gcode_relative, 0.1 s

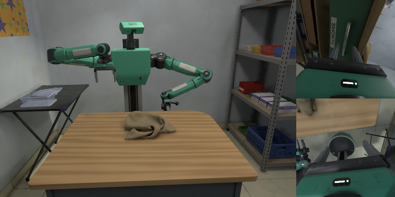R 472 -168 1032, 0 0 -100, 0 -100 0, 110. L 445 266 744, 92 -2 -40, 40 -1 92, 42. Base. Camera 1817 35 1347, -95 6 -32, 7 100 -2

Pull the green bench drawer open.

T2 G91 G1 X6.7 Y0.6 Z-3.6 A0.0 B0.0 C0.0 S38.6
